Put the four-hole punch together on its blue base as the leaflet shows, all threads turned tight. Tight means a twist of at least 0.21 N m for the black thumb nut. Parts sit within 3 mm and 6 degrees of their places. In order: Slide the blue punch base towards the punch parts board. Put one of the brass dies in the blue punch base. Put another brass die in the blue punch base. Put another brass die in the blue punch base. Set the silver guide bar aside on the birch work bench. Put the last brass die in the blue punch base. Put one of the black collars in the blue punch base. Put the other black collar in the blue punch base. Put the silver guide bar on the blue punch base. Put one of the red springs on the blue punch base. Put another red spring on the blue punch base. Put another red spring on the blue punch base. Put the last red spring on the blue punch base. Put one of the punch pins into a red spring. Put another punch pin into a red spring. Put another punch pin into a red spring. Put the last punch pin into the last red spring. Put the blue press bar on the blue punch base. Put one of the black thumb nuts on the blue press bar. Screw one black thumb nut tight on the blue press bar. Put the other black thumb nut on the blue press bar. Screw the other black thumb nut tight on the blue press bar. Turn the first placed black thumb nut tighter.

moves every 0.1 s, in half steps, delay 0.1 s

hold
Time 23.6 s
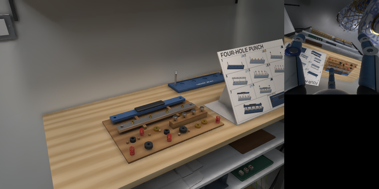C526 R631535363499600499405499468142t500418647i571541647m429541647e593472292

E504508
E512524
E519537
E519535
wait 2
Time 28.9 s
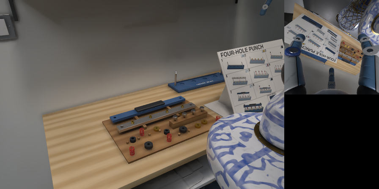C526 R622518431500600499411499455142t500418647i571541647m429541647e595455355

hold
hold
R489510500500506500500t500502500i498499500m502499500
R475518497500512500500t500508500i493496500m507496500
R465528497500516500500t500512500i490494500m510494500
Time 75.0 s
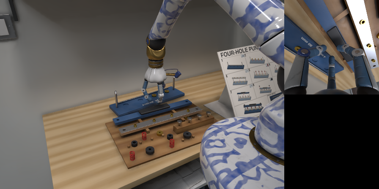C526 R512603446500600501436501423032t500476647i521512647m479512647e539484393

R500496401498514499500
R500498401498516499500
R500502406498516499500
R499504414498512499500e492480454
R499506426498510499500e492488460
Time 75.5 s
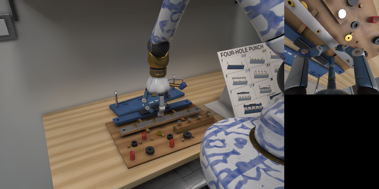C526 R513602419500600501425501434032t500476647i521512647m479512647e539474379

R500512440498510499500e491494473
R501518464
R500522483498504499500
R500516494
R501506498
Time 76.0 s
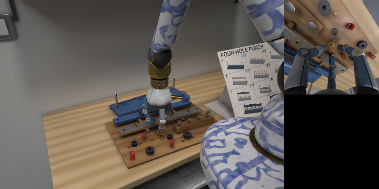C526 R513606406500600500421500439032t500476647i521512647m479512647e536473373

hold
hold
R501512503
R503524503
R503528503
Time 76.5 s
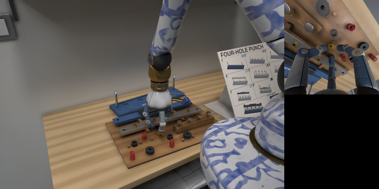C526 R513608406500600500420500439032t500476647i521512647m479512647e536474374

R502528501
R500522500
R500516500
R500508500
hold
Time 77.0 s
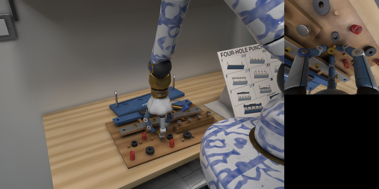C526 R513615406501600500420500439032t500476647i521512647m480512647e533478378

hold
Rt500503500i497498500m503498500
Rt500505500i495497500m505497500
Rt500505500m505497500
Rt500505500i495497500m505497500
Rt500505500i499499500m505497500
Rt500501500m505497500
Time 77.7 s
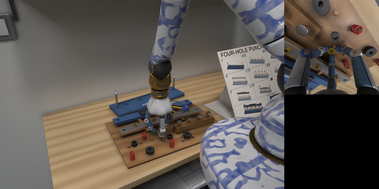C526 R513615406500600500420500439023t500481647i517510647m484510647e533478378

Rt500508496i488492494m511493494
Rt500517490i477486485m522487484
Rt500521488i474484482m525485481
Rm523485482
Rt500515492i481487486m518488486
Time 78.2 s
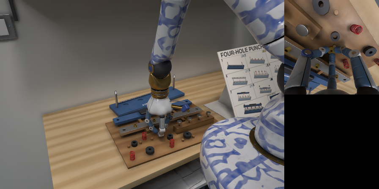C526 R513614406500600500420500439007t500487644i510507644m492506644e533478378

Rt500516491i480486485m519486485
Rt500517490i479485484m520486484
R500504500t500518490i478485483m521485483
R502494501t500519489i477484482m522485482
R501480503499498502500
R498464510499496502500
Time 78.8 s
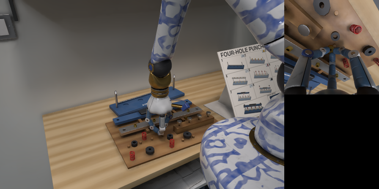C526 R513613406500600500421500439008t500486645i509508644m493507644e533478378

R494456521500492500500
R487456544500488500500
R482462564500488500500
R478468577500486500500e499512519
R477474587501484498500
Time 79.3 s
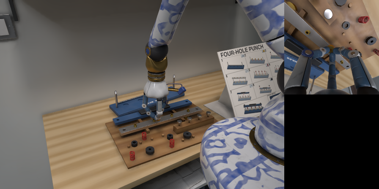C526 R510602417500600500426500432008t500485645i509508644m493507644e538474378

R475482591500486500500
R474488595500486500500
R474494593502484501500
R474498593502484501500
R474502593502484501500
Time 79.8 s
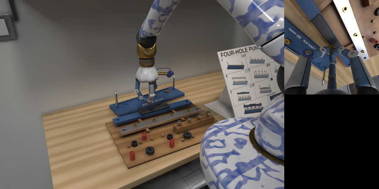C526 R503599442501600499437500422008t500485645i509508644m493507644e536483389

R474508593502484501500
R477514587501486503500
R477518581501488503500
R481524566502488501500
R485530550502490501500
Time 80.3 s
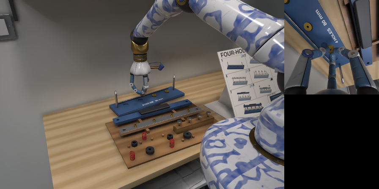C526 R497601464501600499447499415008t500485645i509508644m493507644e534501403

R493532529503494503500e492542516
R497530512
R497518501502498501500
hold
hold
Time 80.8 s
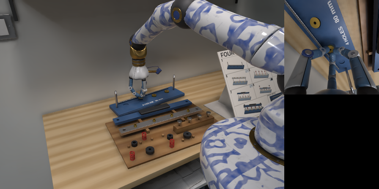C526 R494608471500600500452500412008t500485645i509508644m493507644e533512408

hold
hold
R499502497
R498504495
R498508495
R499510497
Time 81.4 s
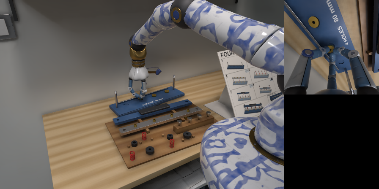C526 R494609470500600500452500412008t500485645i509508644m493507644e532512408

R500512500
R500510500
R500510500
R500508500
hold
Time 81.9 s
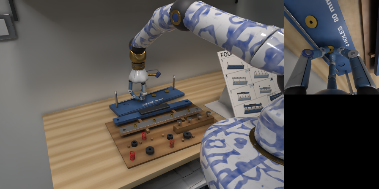C526 R494612470500600500452500412009t500485645i509508644m493507644e532514408

hold
Rt500518489i480486484m519486484
Rt500508495i492493493m507493494
Rt500496500i506501501m492502501
Rt500491502i512504503m486505503
Rt500490502i514505503m484507503
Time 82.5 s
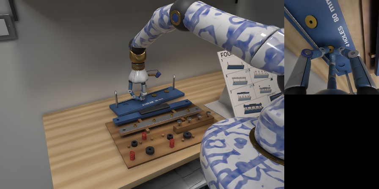C526 R494612470500600500452500412009t500484645i509508644m492506643e532514408

Rt500490502i509504502m491505502
Rt500493502
Rt500499500i500501500
Rt500502500i499500500m501500500
Rt500506498i494497498m505497498
Rt500508497i490494496m509495496
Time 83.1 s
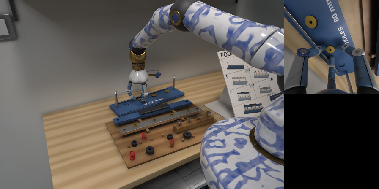C526 R494612470500600500452500412034t500474647i521512646m479512646e532514408

Rt500501500i501500500m499500500
Rt500497501m496502502
hold
R500496500i503502501
R502488501
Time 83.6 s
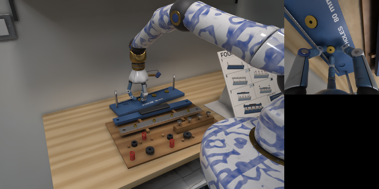C526 R494613470500600500452500412029t500477646i519511646m481511646e532514408

R504478495500510500500t500494500i506504500m495503500
R507472488500524500500t500489500i510506500m490506500
R511472477500540500500t500488500i511506500m489506500
R516476465500554500500
R520478454498564499500
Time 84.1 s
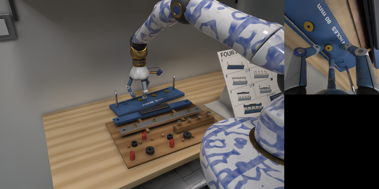C526 R496607468500600500438500422050t500466646i528516646m472516647e532507405

R526480450498570499500m499501500
R527482446498574499500
R527484446498574499500
R527486446498572499500e489460451
R528488444498574499500
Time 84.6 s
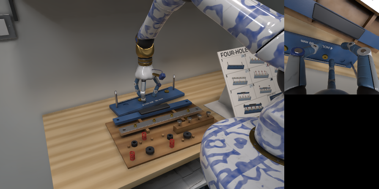C526 R502602454500600500403500477058t500463646i532518646m468519647e531492394

R526490444498574499500
R528490444498574499500
R528492444498574499500
R527494446498574499500
R527496446498572499500
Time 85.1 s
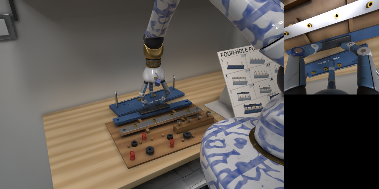C526 R510600439499600500411499545058t500463646i532518646m468519647e530483382

R527500448498568499500e491484458
R522504455501560498500
R516510463501550498500
R513516477498536499500
R507518492498518499500
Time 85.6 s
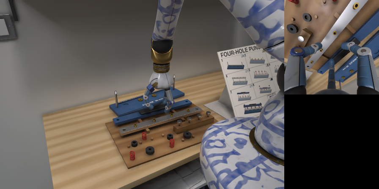C526 R516600426500600501452499588058t500463646i532518646m468519647e529478371

R501516498500506500500
hold
hold
hold
R500514500
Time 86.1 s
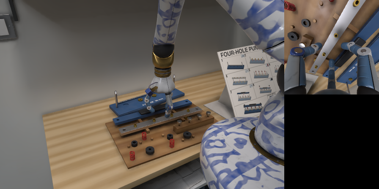C526 R517603425500600500460500592058t500463646i532518646m468519647e527480372

R500528500
R500534500
R502532501
R502526501
R500518500
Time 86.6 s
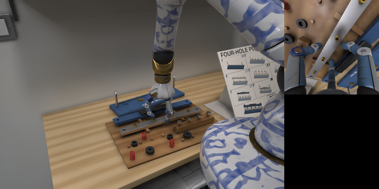C526 R517610425500600500460500591058t500463646i532518646m468519647e525483376

hold
R500502500
hold
Rt500505500i496498500m504497500
hold
